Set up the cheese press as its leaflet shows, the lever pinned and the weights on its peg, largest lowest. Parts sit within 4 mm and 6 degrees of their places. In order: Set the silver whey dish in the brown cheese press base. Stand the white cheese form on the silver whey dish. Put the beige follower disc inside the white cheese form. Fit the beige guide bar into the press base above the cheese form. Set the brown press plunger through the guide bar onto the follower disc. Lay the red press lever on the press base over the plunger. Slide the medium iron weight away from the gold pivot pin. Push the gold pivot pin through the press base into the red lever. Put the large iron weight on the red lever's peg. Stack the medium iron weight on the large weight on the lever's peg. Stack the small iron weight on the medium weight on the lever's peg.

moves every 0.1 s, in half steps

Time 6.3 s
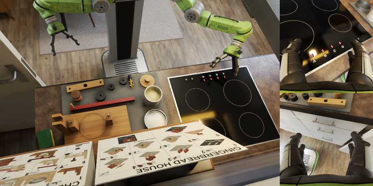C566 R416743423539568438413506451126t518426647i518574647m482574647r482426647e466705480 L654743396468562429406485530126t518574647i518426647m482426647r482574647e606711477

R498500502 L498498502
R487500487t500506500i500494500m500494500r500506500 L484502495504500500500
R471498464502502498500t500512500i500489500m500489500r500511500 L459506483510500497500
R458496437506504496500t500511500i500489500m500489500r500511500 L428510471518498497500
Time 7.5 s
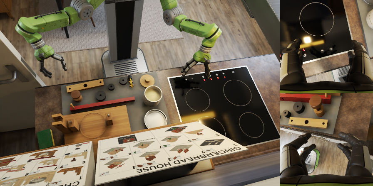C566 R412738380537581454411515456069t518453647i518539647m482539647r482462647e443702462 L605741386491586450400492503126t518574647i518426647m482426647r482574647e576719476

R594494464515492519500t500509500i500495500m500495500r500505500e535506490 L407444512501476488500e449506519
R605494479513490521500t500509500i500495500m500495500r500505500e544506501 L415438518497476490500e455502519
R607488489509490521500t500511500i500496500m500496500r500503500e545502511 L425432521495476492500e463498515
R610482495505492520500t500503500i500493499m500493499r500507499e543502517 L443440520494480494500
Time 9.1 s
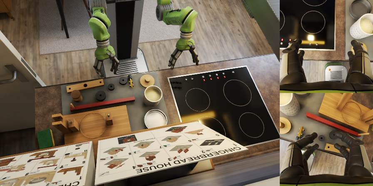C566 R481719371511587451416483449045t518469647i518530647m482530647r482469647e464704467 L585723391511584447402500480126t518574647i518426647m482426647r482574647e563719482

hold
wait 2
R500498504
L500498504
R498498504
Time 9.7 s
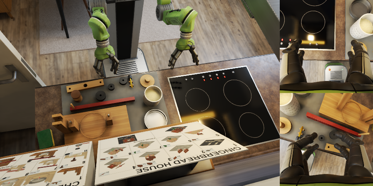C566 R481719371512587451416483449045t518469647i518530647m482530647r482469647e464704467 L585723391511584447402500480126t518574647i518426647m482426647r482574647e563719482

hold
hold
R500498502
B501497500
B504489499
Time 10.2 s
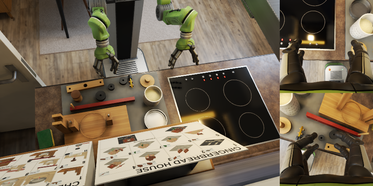C566 R481719371512587451416483449045t518469647i518530647m482530647r482469647e464704467 L584723391511584447402500480126t518574647i518426647m482426647r482574647e563719482

B508477498
B511465496
B514455495
B517447495
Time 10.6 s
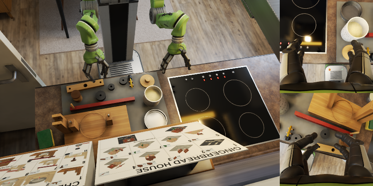C566 R466719363511587451415483450045t518469647i518530647m482530647r482469647e452704460 L569723382510584446402500481126t518574647i518426647m482426647r482574647e551719474

B519441495
B520438494
B520437494
B519439494
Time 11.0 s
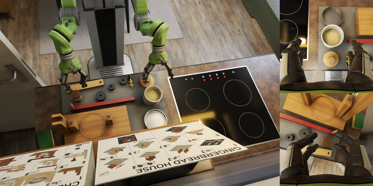C566 R440719349510587451414483451045t518469647i518530647m482530647r482469647e429704447 L544723366510584446402500482126t518574647i518426647m482426647r482574647e528719460

B518443494
B516450495
B514458496
B510468497
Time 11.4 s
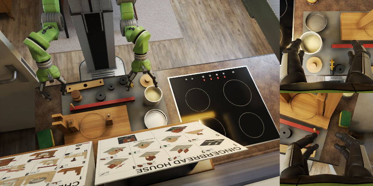C566 R419719339510587451414483452045t518469647i518530647m482530647r482469647e409704437 L523723355510584446401501484126t518574647i518426647m482426647r482574647e508719448

B507479498
hold
hold
hold
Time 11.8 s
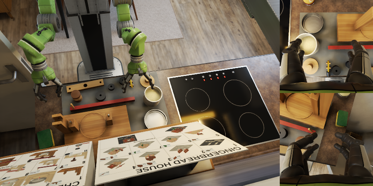C566 R417719338510587451414483453045t518469647i518530647m482530647r482469647e404704435 L521723353509584446401500484126t518574647i518426647m482426647r482574647e503719445

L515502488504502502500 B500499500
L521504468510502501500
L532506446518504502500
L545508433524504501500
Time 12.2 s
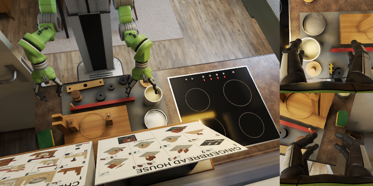C566 R416719338510587451414483453045t518469647i518530647m482530647r482469647e403704434 L526724346507589454401500486126t518574647i518426647m482426647r482574647e506716437

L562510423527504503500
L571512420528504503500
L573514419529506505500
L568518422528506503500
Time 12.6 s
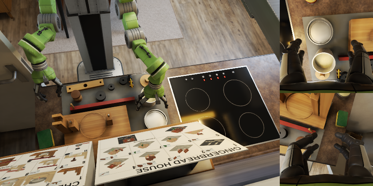C566 R417719338510587451414483453045t518469647i518530647m482530647r482469647e403704434 L540728329502597474400500490126t518574647i518426647m482426647r482574647e515701415

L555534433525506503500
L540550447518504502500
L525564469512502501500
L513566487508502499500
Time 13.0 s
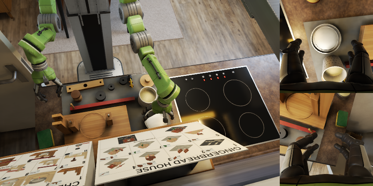C566 R416719338510587451414483453045t518469647i518530647m482530647r482469647e403704435 L547739319500599489400499493126t518574647i518426647m482426647r482574647e522689400

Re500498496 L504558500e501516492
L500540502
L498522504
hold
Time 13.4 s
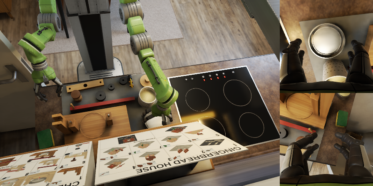C566 R416719338510587451414483453045t518469647i518530647m482530647r482469647e403704435 L548746319500599489400499493126t518574647i518426647m482426647r482574647e522691399

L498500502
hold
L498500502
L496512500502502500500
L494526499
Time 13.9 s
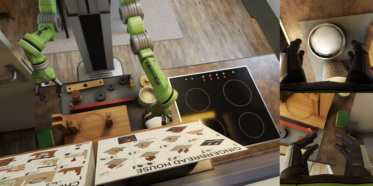C566 R416719338510587451414483453045t518469647i518530647m482530647r482469647e403704435 L548747319500599489400500494126t518574647i518426647m482426647r482574647e522692399

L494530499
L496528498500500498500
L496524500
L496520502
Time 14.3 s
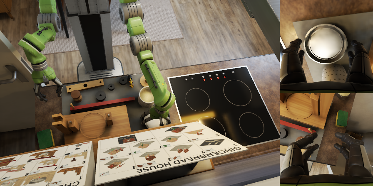C566 R416719338510587451414483453045t518469647i518530647m482530647r482469647e403704435 L547753318501600490400500494126t518574647i518426647m482426647r482574647e522692398

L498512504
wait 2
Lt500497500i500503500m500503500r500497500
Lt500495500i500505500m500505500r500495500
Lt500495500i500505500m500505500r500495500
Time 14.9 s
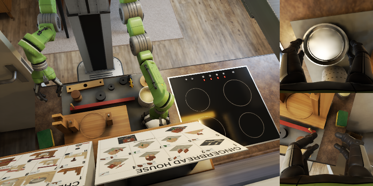C566 R416719338510587451414483453045t518469647i518530647m482530647r482469647e403704435 L547755318501600490400501494126t518571647i518429647m482429647r482571647e522693398

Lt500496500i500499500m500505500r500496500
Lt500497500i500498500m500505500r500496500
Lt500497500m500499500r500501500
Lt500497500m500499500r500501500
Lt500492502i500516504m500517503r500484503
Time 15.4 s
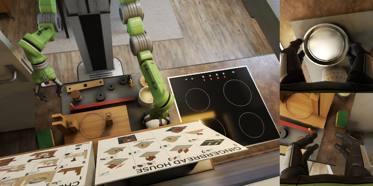C566 R416719338510587451414483453045t518469647i518530647m482530647r482469647e403704435 L547755318501599490400500494121t518566647i518428647m482431646r482569647e522693398

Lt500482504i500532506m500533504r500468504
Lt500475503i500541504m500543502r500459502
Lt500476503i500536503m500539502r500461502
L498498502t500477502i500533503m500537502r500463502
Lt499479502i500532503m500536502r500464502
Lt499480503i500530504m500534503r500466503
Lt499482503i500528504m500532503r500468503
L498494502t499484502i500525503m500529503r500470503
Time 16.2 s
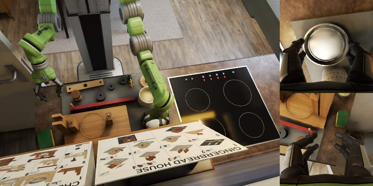C566 R416719338510587451414483453045t518469647i518530647m482530647r482469647e403704435 L547755318501599490400500494115t519565648i518433648m482434647r482566647e522693398

L498478502i500524503m500528503r500471503
L498458502i500523503r500472503
L498438504t499484502m500527503
L495428507500502500500t499485502i500522504m500526503r500473503
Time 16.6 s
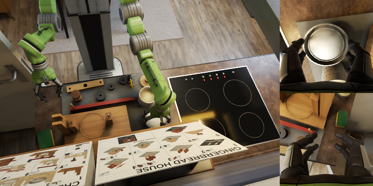C566 R416719338510587451414483453045t518469647i518530647m482530647r482469647e403704435 L547747318501599490400501494116t519565648i518433648m482434647r482566647e521692398

L485418514500506500500
L474414521502512500500t499486502i500521504r500474503
L457424533502514500500m500525503
L443444545502516502500
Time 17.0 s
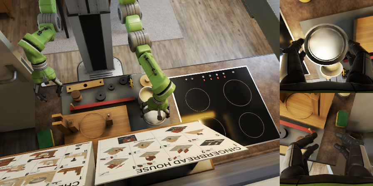C566 R417719338510587451414483453045t518469647i518530647m482530647r482469647e403704435 L540731323501599489400501502116t519565648i518433648m482433647r482566647e519689400

L426470557502518502500
L413486566502518502500e457532549
Re500502498 L405496571502518500500e454526557
L405498571502518500500
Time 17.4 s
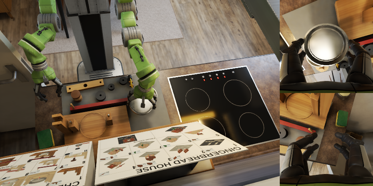C566 R416719338510587451414483453045t518469647i518530647m482530647r482469647e403704435 L523728336500599489401501515116t519565648i518433648m482433647r482566647e510695412

L403500567504518502500
L400502562504518502500
L394502544502520502500
L388504529502520502500
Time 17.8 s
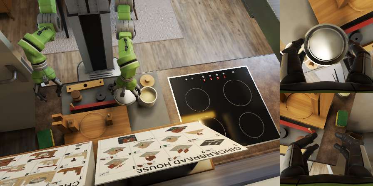C566 R416719338510587451414483453045t518469647i518530647m482530647r482469647e403704434 L502729347498599490404501528116t519565648i518433648m482433647r482566647e502697423

L384506511502518502500
L383508499502518502500
L382508493502518502500
L384506493500518502500
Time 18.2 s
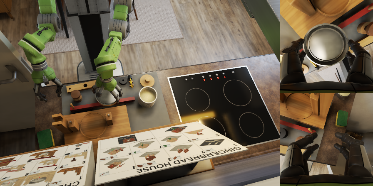C566 R416719338510587451414483453045t518469647i518530647m482530647r482469647e403704434 L478731347497600492408500540116t519565648i518433648m482433647r482566647e493697423

L388506492500518502500
Re500502498 L398508487500520502500e459484478
L420512469498518500500
L448516447498518500500
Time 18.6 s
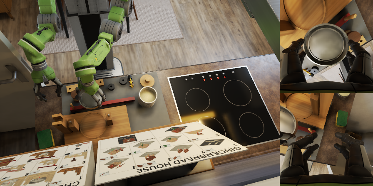C566 R416719338510587451414483453045t518469647i518530647m482530647r482469647e403704434 L459734342496600492414501551116t519565648i518433648m482433647r482566647e484694418

L482524426498518502500
L506528409498518502500
L520528407496514502500
L523524417496510502500
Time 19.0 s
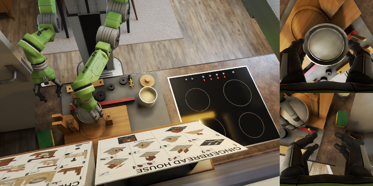C566 R416719337510587451414483453045t518469647i518530647m482530647r482469647e403704434 L459740324495600494421499561116t519565648i518433648m482433647r482566647e482689404

L521520433496508500500
L518516446
L516512460
L515508470i501520503m501526503
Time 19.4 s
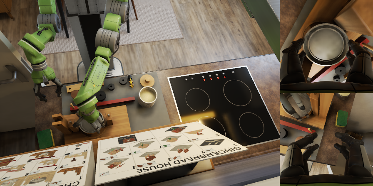C566 R416719338510587451414483453045t518469647i518530647m482530647r482469647e403704435 L461744313494600494422500563116t519565648i518433648m482433647r482566647e482682393

L512504483
hold
hold
hold
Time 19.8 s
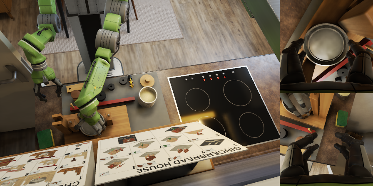C566 R416719338510587451414483453045t518469647i518530647m482530647r482469647e403704435 L462744311494600493422500563116t519565648i518433648m482433647r482566647e483680391

hold
hold
L502496504
hold
Lt499487502i501519504
L502496504
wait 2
L502498502
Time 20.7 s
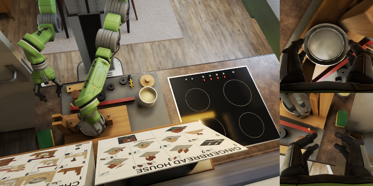C566 R416719338510587451414483453045t518469647i518530647m482530647r482469647e403704434 L463744311494600492422500563116t518565648i518433648m482433647r482566647e483680392

L504502502498500502500
L506504501
L504506504e504510498
L502504502
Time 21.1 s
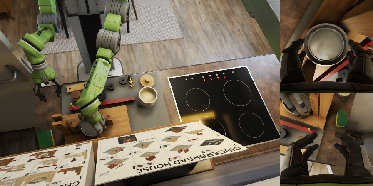C566 R416719338510587451414483453045t518469647i518530647m482530647r482469647e403705434 L463746311493599492422500563116t518565648i518433648m482433647r482566647e483681392

L500506504
L500504502
L500508504
L500504504
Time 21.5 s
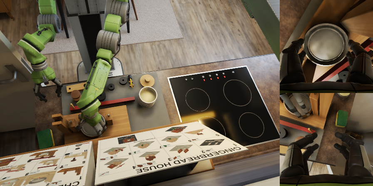C566 R416719338510587451414483453045t518469647i518530647m482530647r482469647e403705434 L463748310493599492422500563116t518565648i518433648m482433647r482566647e483682392

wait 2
L502502504t500494502i500510503m500513503r500487503
Lt500501500i500501500m500500501r500500501
Li500499500m500499500r500501500
Lt500501500i500498500m500499500r500501500
